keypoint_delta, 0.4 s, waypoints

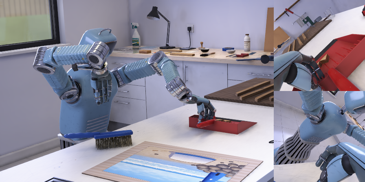R -174 399 1802, 4 99 -16, -7 16 98, 75, tips 16 44 128, 25 135 127, 7 135 127, -11 135 122, -28 138 106. L 279 559 1995, 0 100 0, -75 0 -66, 50, tips 17 -56 128, 25 -122 127, 7 -122 127, -11 -123 123, -27 -126 106. Camera 598, -1 20 98, 100 5 0

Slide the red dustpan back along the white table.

R500500500500499496500501505t500499500i500501500m500500500r500500500l500500500 L493426506497499497504499503t500500500i500500500m500500500r499500500l500501500
